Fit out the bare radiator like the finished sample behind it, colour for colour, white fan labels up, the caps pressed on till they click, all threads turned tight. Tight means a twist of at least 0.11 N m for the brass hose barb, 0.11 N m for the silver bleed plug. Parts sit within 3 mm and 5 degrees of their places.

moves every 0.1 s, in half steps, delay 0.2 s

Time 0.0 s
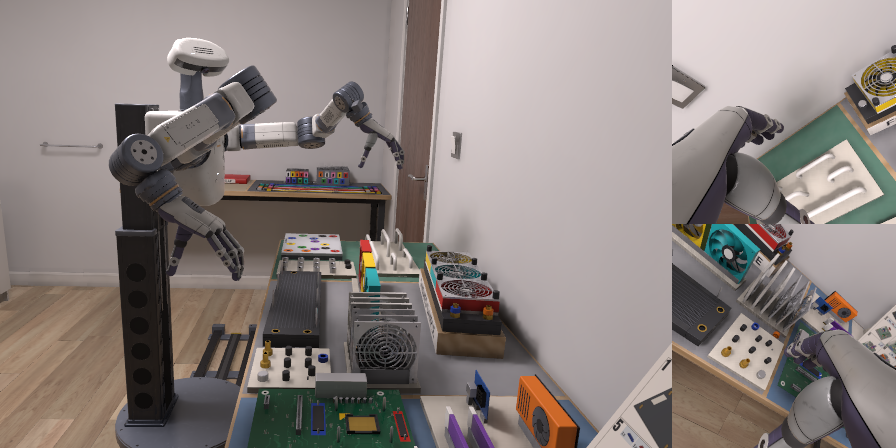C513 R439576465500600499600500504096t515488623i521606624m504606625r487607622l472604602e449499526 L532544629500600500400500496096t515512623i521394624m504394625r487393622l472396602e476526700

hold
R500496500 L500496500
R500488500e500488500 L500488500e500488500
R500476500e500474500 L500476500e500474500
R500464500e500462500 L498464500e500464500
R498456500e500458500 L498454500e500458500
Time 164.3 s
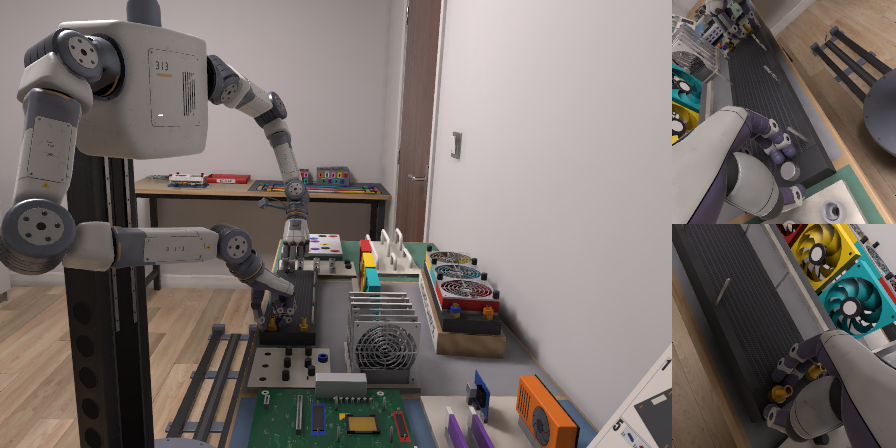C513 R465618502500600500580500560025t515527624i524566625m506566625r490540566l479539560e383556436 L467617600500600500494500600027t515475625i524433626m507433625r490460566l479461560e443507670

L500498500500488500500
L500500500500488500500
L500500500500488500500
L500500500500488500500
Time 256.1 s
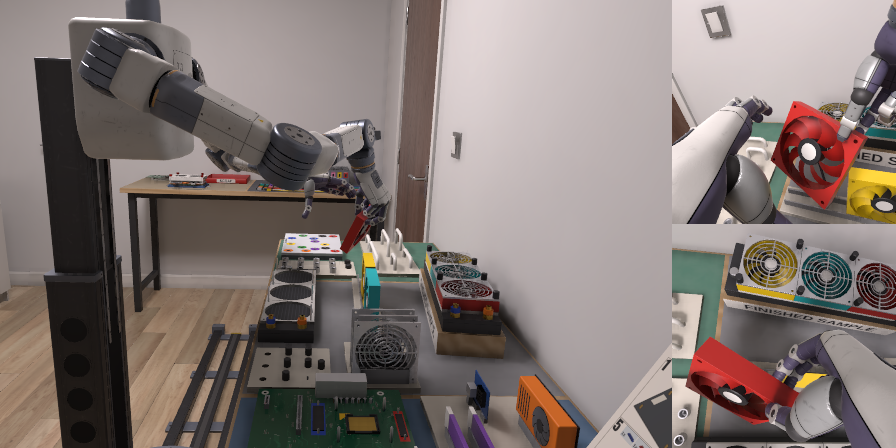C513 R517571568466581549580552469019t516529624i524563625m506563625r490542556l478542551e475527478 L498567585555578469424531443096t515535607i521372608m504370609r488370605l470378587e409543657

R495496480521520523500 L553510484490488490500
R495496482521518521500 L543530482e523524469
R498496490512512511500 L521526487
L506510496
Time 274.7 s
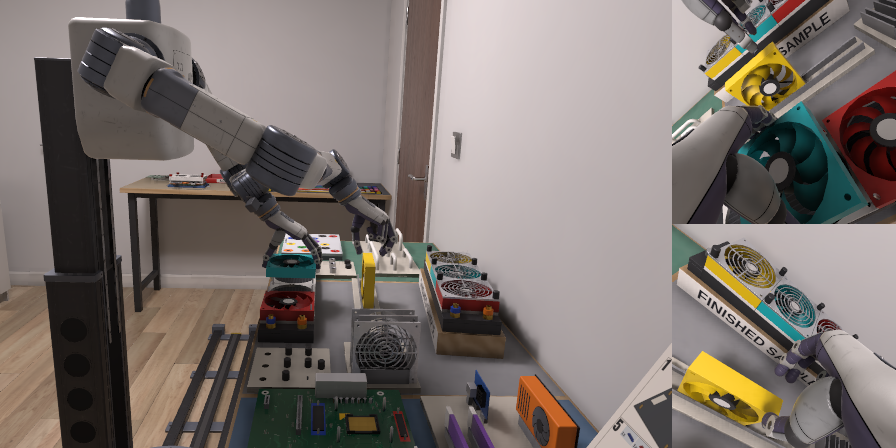C513 R520587544500600500600500499041t515519624i523574626m506575625r490540566l478539559e473526464 L472601553501600500400501498096t515519619i521387619m504389623r488389619l472394601e425557633

R498524500 L502522500502504498500t499489503m500510502r501508502
R498530500 L500522500
R500528500 L498516502
R500530500 L498510502
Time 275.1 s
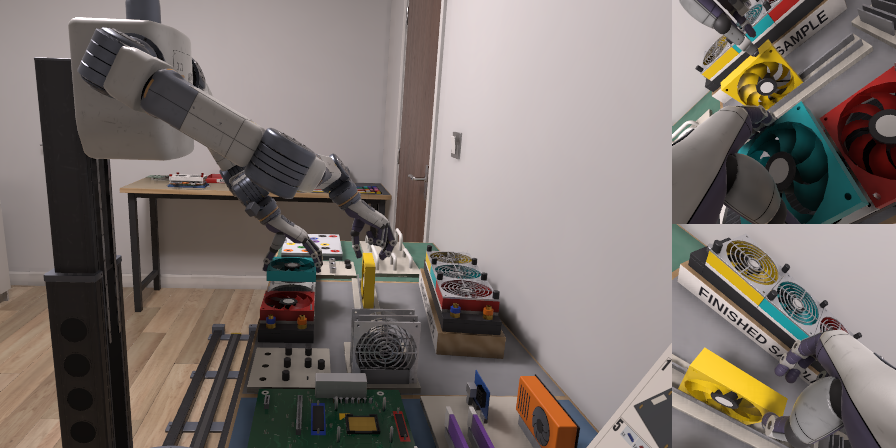C513 R520591544500600500600500499041t515519624i523574626m506575625r490540566l478539559e473528465 L472604553501600500400501500096t516519619i521387619m504389623r488389619l472394601e424558633

R498526500498500500500 L500510500
R498516498 L500514500t496489503m501510502r501506502
R500506498 L500518500
L500526500e500502500
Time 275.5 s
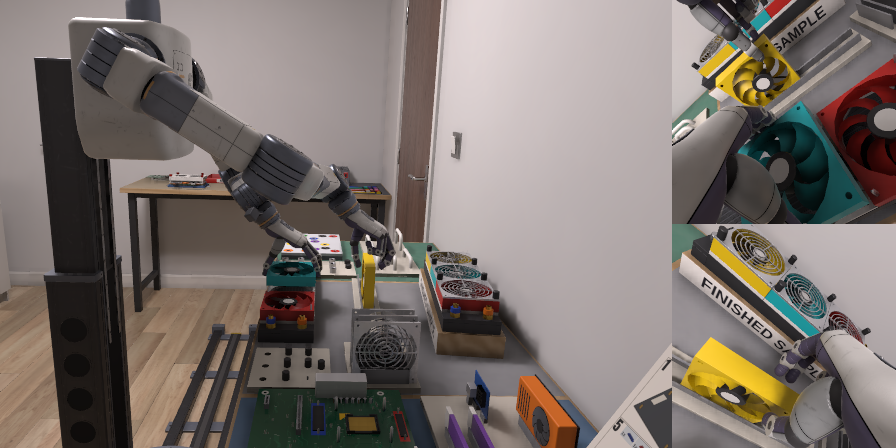C513 R520596544500600499600500500041t515519624i523574626m506575625r490540566l478539559e471531466 L472607553501600500400501500096t516519619i521387619m504389623r488389619l472394601e423558633

L500534500e500502498
L500534500
L500526500
hold
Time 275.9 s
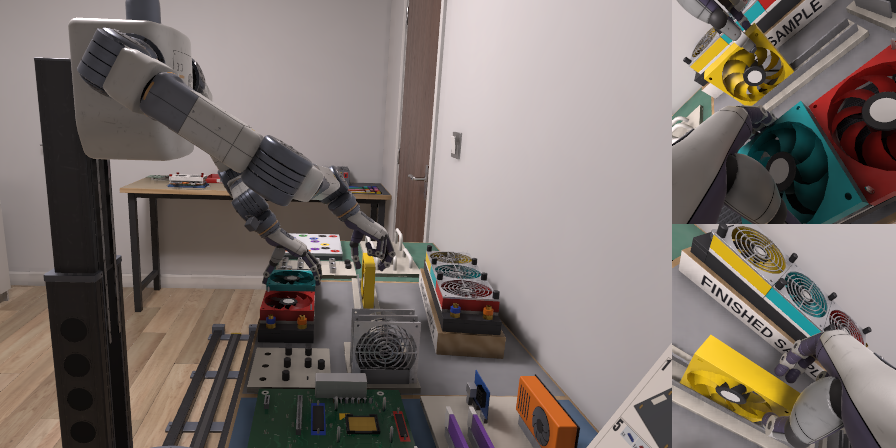C513 R520596544500600499600500499041t515519624i523574626m506575625r490540566l478539559e471531466 L472614553501600500400501500096t516519619i521387619m504389623r488389620l472394601e423559633

L500504500t496488503i500509504r501507502
hold
hold
Rt500505500i500495500m500496500 Lt497491502i500508502m500508501r500506502
Lt499497501i500503501m500503501r500502501
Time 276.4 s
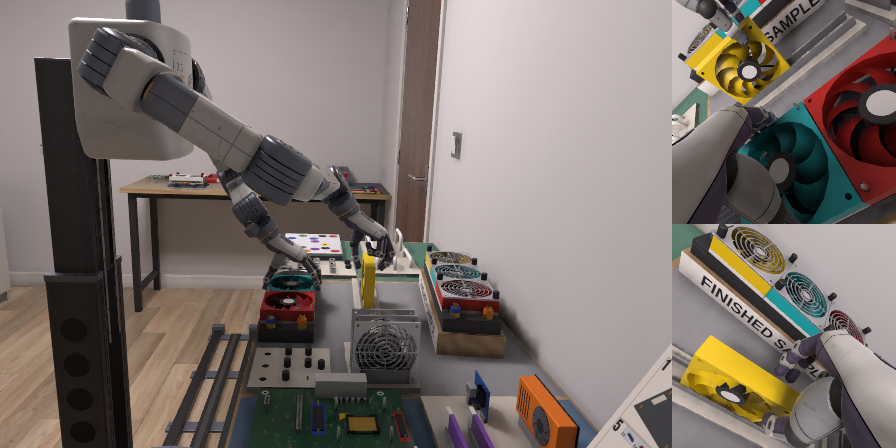C513 R520596544500600499600500499041t515519624i523574626m506575625r490540566l478539559e471531466 L472616553502600500400502500096t516519619i521386620m504389623r488389620l472394601e422559633

Rt500505500i500495500m500496500 Lt500501499i500499499m500499499r500499499l500499499
Rt500504500i500495500m500496500 L500498500t500504498i500497498m500497498r500497498l500497498
Rt500504500i500495500m500496500 Lt501505497i500495497m500495497r500496497l500495496
Rt500504500i500494500m500496500 Lt500512492i500485488m500485488r500482486l498484486
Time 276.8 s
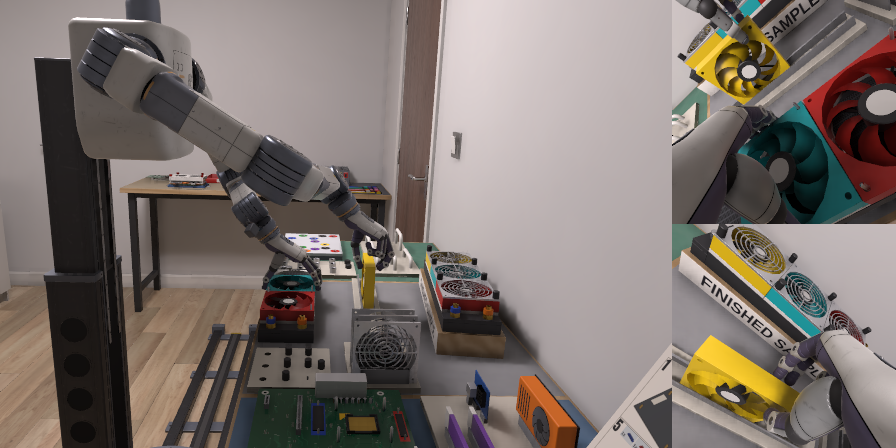C513 R520596544500600499600500499029t515524624i523568626m506569625r490540566l478539559e471531466 L472616553501600500400501500096t516521618i521385618m504387622r487387618l472393600e422559633

Rt500504500i500494500m500496500 Lt500513489i500488491m500488490r500484488
Rt500499500i500499500m500496500 Lt498508493m500490491l499491491
Rm500496500 Lt499503496l499496495
Rt500502499i500498499m500501500 Lr500500499
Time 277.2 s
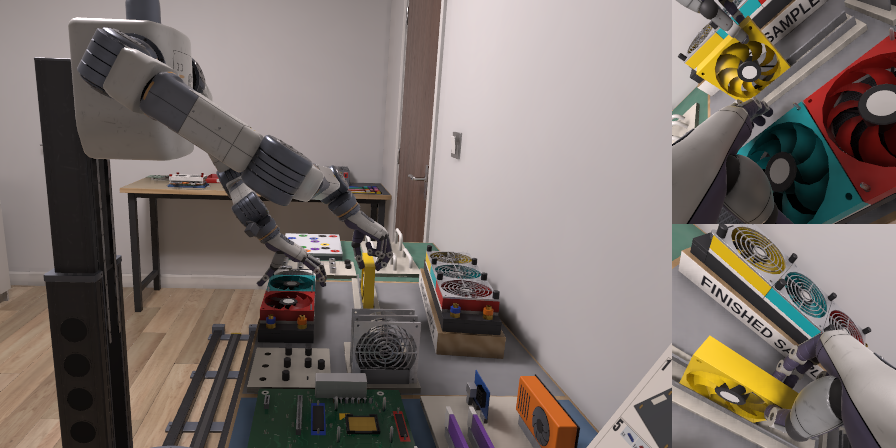C513 R520596544500600499600500499023t515526625i524564626m506565625r490540566l478539559e471531466 L472615553501600500400501500096t516535608i521372608m504373611r487370606l470378587e422559633

Rt501516496i499491497m500496498r500500499l501500499
Rt503528490i498485495m499490495r500500497l501500497
R500496500t504536486i497481493m499484493 L500496500
R500476502t504534486i497480493r500500497l501500497e508484496 L500472500
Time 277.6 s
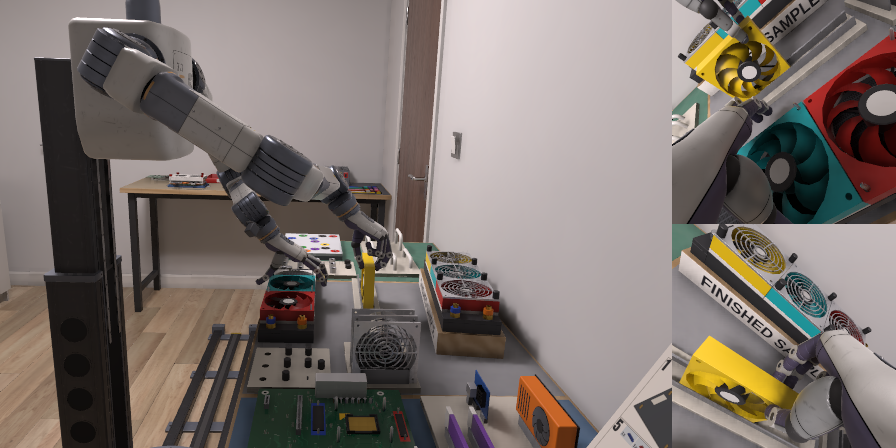C513 R520596544500600499600500499020t515528624i524563625m506564625r490540565l479539558e471531466 L472615553501600500400501500096t516536607i521371608m504371609r487370605l469376584e422559633

R500452500r500500497e512474490 L502444500
R502430500l501500498e513468487 L510418504496496496500
R502420500502500502500r500500497l500500498e513466487 L520406505492492492500
R504422498508506508500e513466487 L536412510485486487500
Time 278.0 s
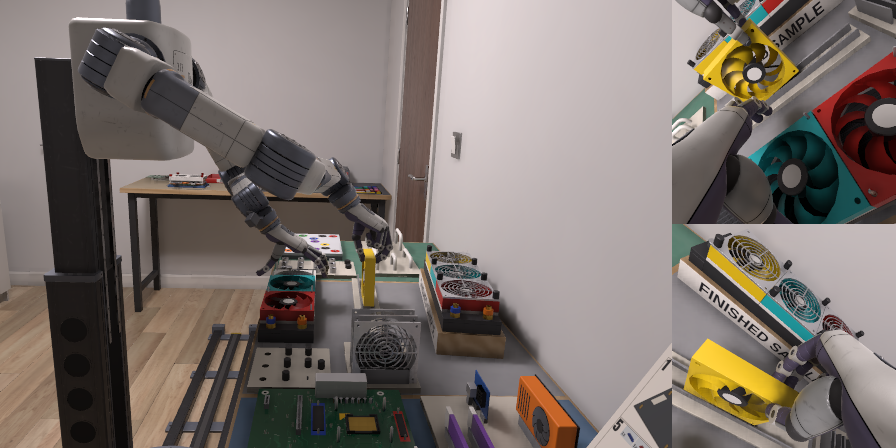C513 R520588544500600499600500499019t515529624i524563626m506563624r490540561l479539555e473526464 L473605553503600499400503498096t516536607i521371608m504371609r487370605l469376584e424557634

R510430496515514515500r500501497l500501498 L549424514481480483500
R514444493519518521500 L555430516479478481500
R514458493519520523500 L555430514479478481500e508492506
R514468491521522523500r499501498l500501499 L555430514479476479500e510492504
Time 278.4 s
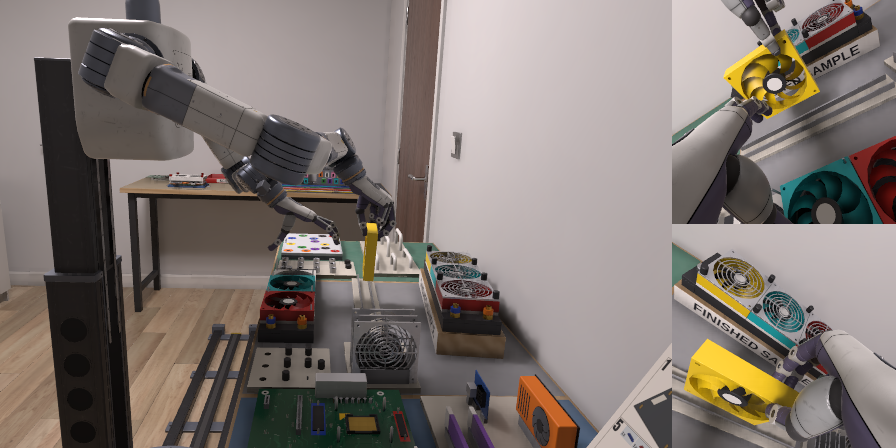C513 R521573544491599509599510492019t515529624i524563626m506563624r490541558l479540553e475521461 L483587555515598488402513485096t516536607i521371608m504371609r487370605l469376584e426555637

R516474491521522523500 L555430514479478479500e510494500
R516476491521522523500 L555432514479478479500e510498496
R514476493521522521500r500502499l500501499 L553434512479478481500e512500491
R514476493521522521500 L553432512479478481500e516500489
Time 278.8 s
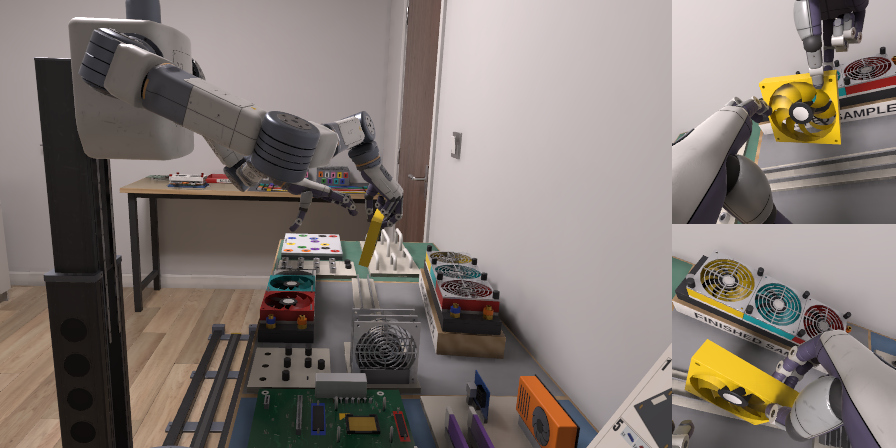C513 R524567543477594526593529479019t515529624i524563626m506563624r490541556l479541552e475520460 L495572558533592477409524466096t516536607i521371608m504371609r487370605l469376584e428554637

R512476491521520523500 L555430514479478479500e517500485
R512478491521520521500 L553432512479478479500e517502483
R514476491521522521500 L557434512479478479500e521502477
R512478493521522523500 L564452503479478481500e525504469
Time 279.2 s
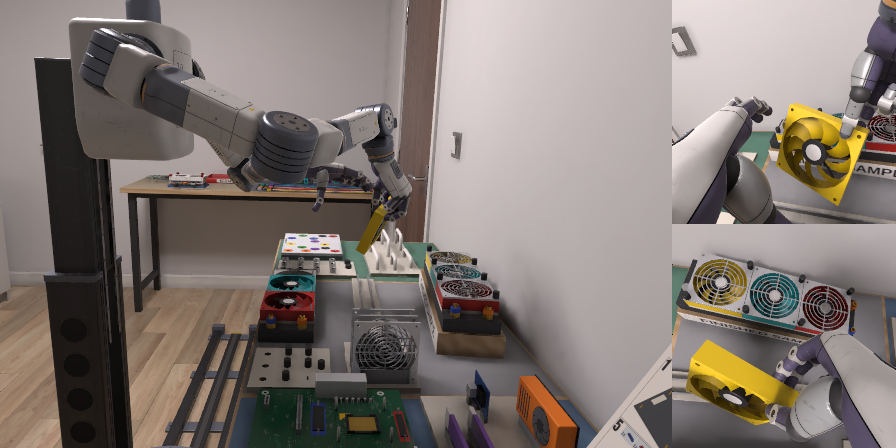C513 R526561542468584544583548470019t515529624i524563626m506563624r490543556l478542551e475520459 L508556561550581470420530447096t516536607i521371608m504371609r487370605l469376584e432554634

R512478491521520523500 L572474497481480483500
R512478491521520521500 L562506487
R512480491521520521500 L547528482496496496500
R506486496513512513500 L523526487
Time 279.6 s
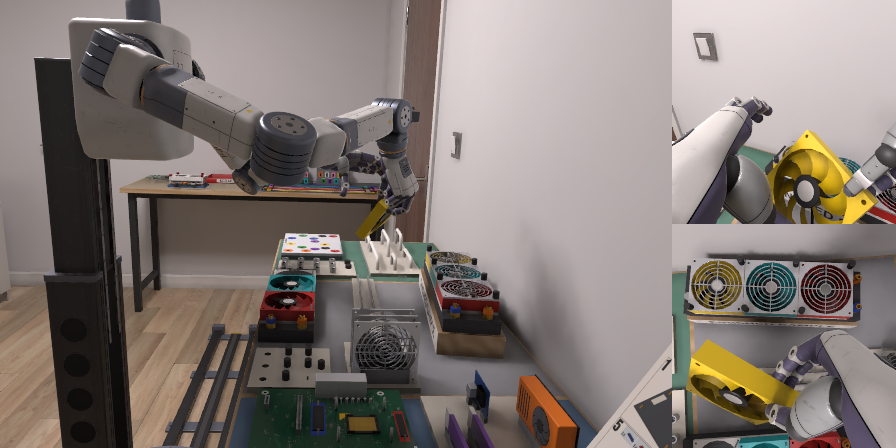C513 R529556541463570561568565467019t515529624i524563626m506563624r490543556l478542551e474521458 L522550560562571468431530434096t516536607i521371608m504371609r487370605l469376584e437555627

R502494500504504504500 L506510496500500498500
hold
hold
hold
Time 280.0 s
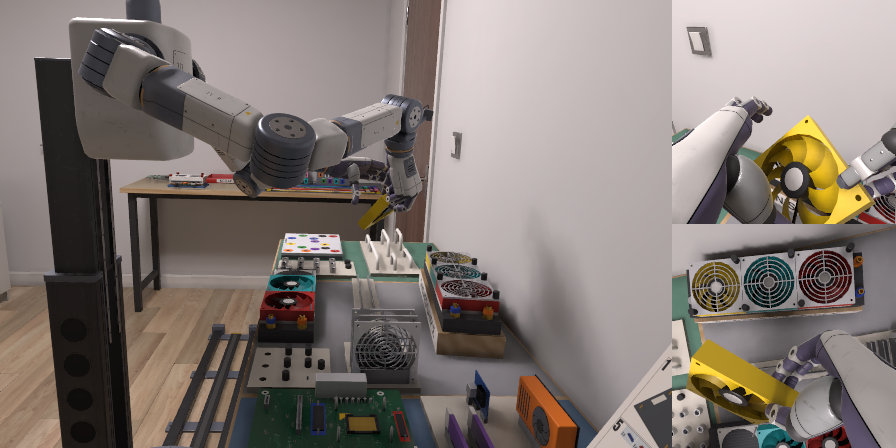C513 R530554541463564567562571467019t515529624i524563626m506563624r490543556l478542551e474522458 L525554558563570468432531434096t516536607i521371608m504371609r487370605l469376584e437556625

R500500498
hold
R498500498
L498500500
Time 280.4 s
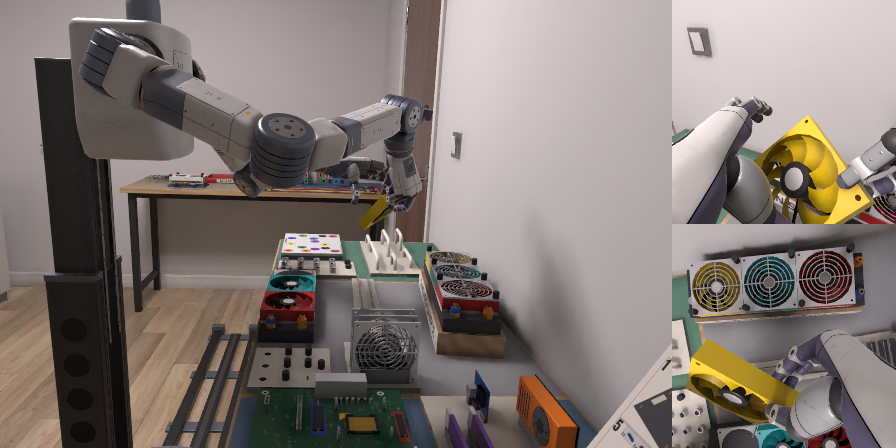C513 R530554541463564567562571467019t515529624i524563626m506563624r490543556l478542551e474522458 L525554558563570468432531434096t516536607i521371608m504371609r487370605l469376584e437556625

hold
hold
hold
L508514494492494502500t499495505i500506505m500505504r500504504l501503504
L516528489486490505500
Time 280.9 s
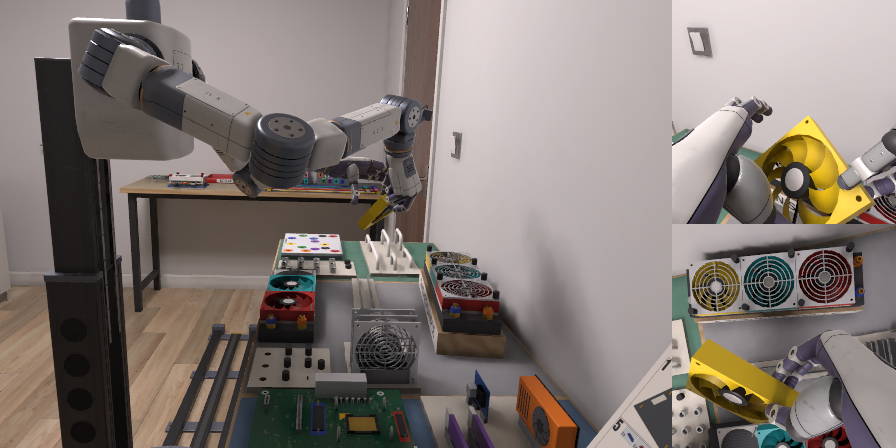C513 R530554541463564567563571467019t515529624i524563626m506563624r490543556l478542551e474522458 L525554558563570468432531434096t516536607i521371608m504371609r487370605l469376584e437556625

Rt503533486i497480492m499486494 L521532487490492504500t500495504i500506505m500505504r500504504e505506476
L523530485t500497502i500506504m500504504r500505504l502504505e509502484
L516518491t500497502i500506504m500504504r500505504l502505505
Li500506504m500505504r500505504l501504504
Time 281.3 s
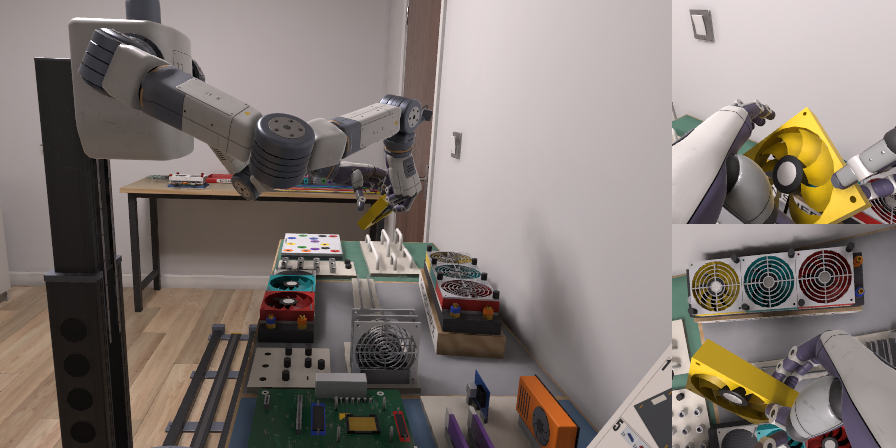C513 R530554541463564567563571467019t515529624i524563626m506563624r490543556l478542551e474522458 L529559556563570466435525428096t515530612i521378614m504376613r487375610l470379588e438557620

Lt500498501i500505503m500505503r500505504l500504504
Lt500498501i500505503m500505503r500505504l500504504
Lt500497502i500500501m500505503r500506504l500505504
Lt500496503i500499499m500504503r500506504l500505504
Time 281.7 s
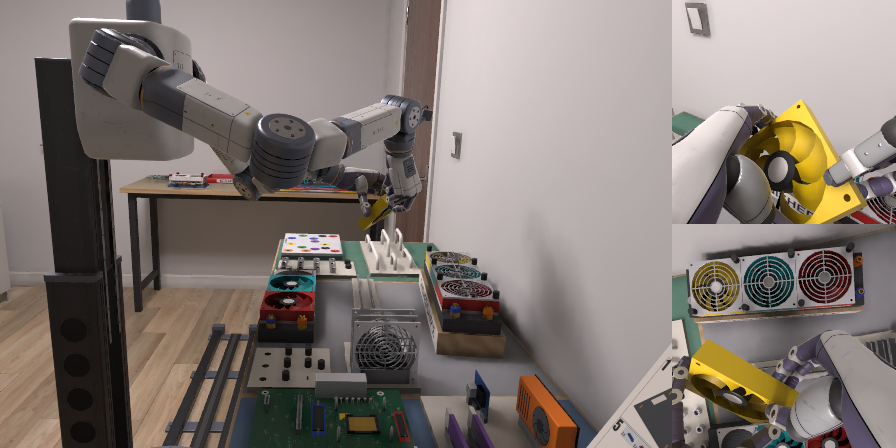C513 R530554541463564567563571467019t515529624i524563626m505563624r490543556l478542551e474522458 L530561555563570466435525428096t515527614i521385618m504382618r487382615l472385594e438557620

Lt500495503i500499499m500504503r500506503l500505503
Lt500495503m500505503r500506503l500505503
Lt500497502m500505503r500502500l500505503
Li500501501m500501500r500502500l500501501
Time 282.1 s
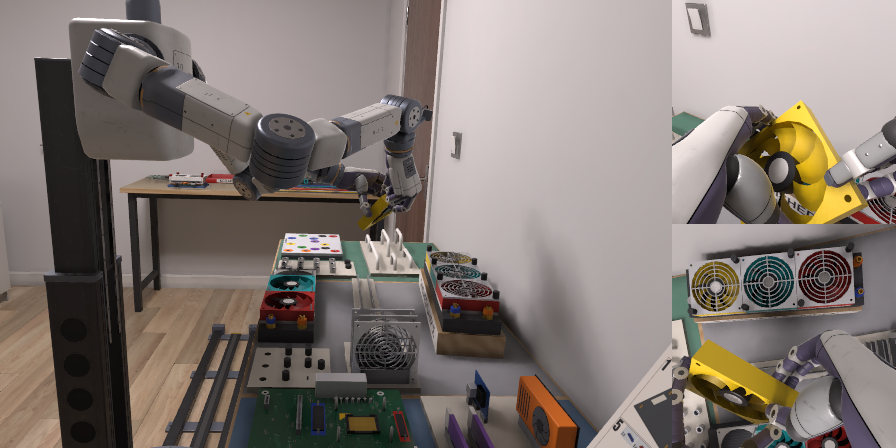C513 R530554541463564567563571467019t515529624i524563626m505563624r490543556l478542551e474522458 L530561555563570466435525428096t515522618i521384618m504388623r487389619l472392600e438557620

Lt500490503i500505502m500502499r501502501
Lt501482505i500509503m500505500r501502501
Lt501481505i500509503m500507501r501504501
Lt500484504i500509503m500509502r500507502
hold
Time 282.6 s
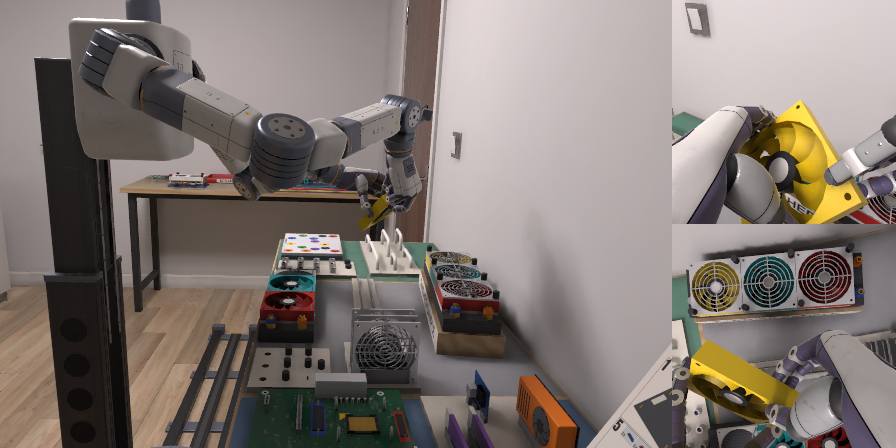C513 R530554541463564567563571467019t515529624i524563626m505563624r490543556l478542551e474522458 L530561555563570466434525429096t515518620i521386619m504388622r487388619l472393601e438557620

Lr500506502
Ri497479491
Rt502526491i498484494m500490496
Rt500509498i499495499m500496499
Rt500499500i499501500m500501500
Rt500497500i499503500m500503500
Rt500496500i500505500m500505500
Rt500490499i500512499m500512500r500498504l500498504 Lt498486504m501509502r501507502
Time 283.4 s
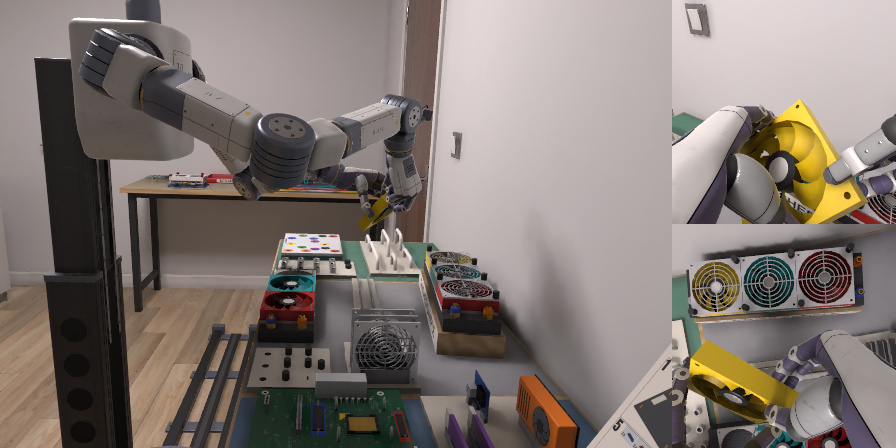C513 R530554541463564567563571467022t515527625i524564626m506564625r490543556l478542551e474522458 L530561555563570466434525429096t515518620i521386619m504388622r487388619l472393601e438557620

Rt500493499i500510499r500499503l500499503
Rt500496500i500505500m500504501r500498506l501498506
R502498496r500500504
R509486484i500499500r500500504l500500503
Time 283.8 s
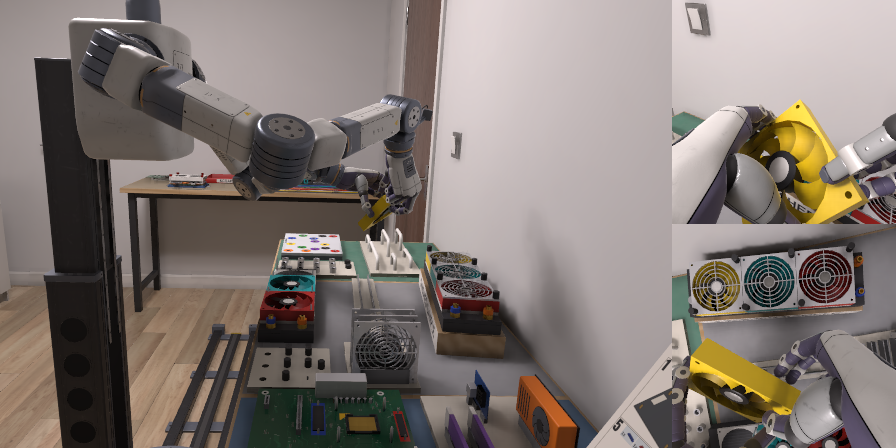C513 R530554541463564567563571467042t515519624i524575625m506576625r490542559l478540554e474522458 L530561555563570466435525428096t516518620i521387619m504388622r487388619l472393601e438557620

R517472467498502500500t500501500m501499500r500500502l500500502 L494502502500502500500
R518470447494506500500r500500502 L471516513508510508500
R515480433488512501500 L443532526519518515500t497486503
R505498432480518499500r500499501l501500501 L427540535523524519500e467484571
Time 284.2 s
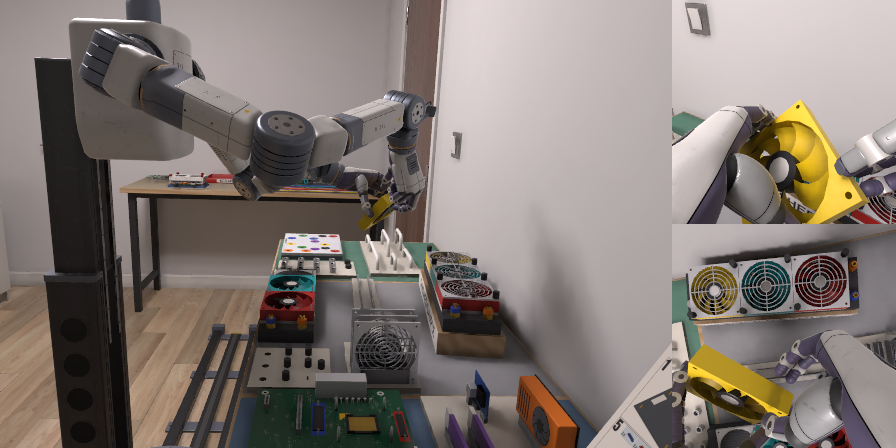C513 R532550536464565567562570466040t515519624i524574625m506574626r490541564l478539558e474519455 L529561556562570466433525430096t516518620i521387619m504388622r487388619l472393601e436557622

R495518436474522497500r500499501 L426540537523526521500e467476573
R491528438472526497500r500499501 L428540537523526521500e467474569
R493532438470526499500 L427542535523526521500e467474563
R493532438472524499500 L429540533523524521500e470472559
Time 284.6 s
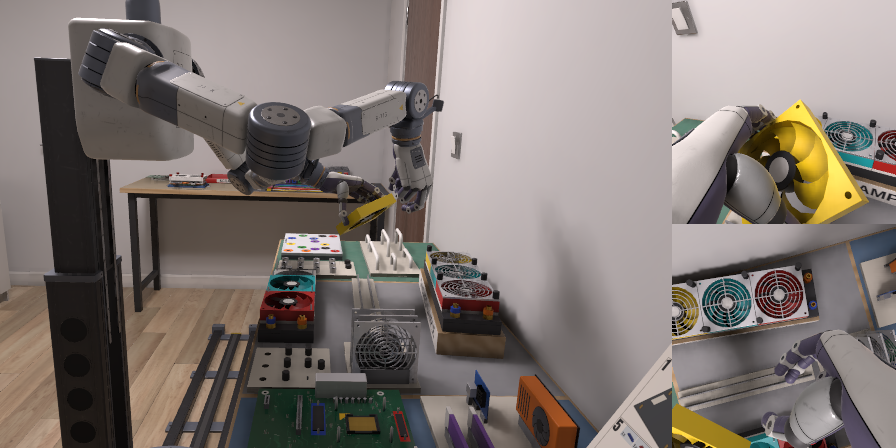C513 R533552521474575561557563447040t515519624i524575625m507574626r490540565l479539559e472517448 L513570563546583469419524447096t515518620i521387619m504388622r487388619l472393601e429553637

R493530436472526499500 L429542535523524521500e470470555
R491530438472526499500 L429542535523524521500t496488503e472468551
R491530440470524499500 L429540533523524519500e474468545
R493532440470524499500 L427540533523526519500e476466543
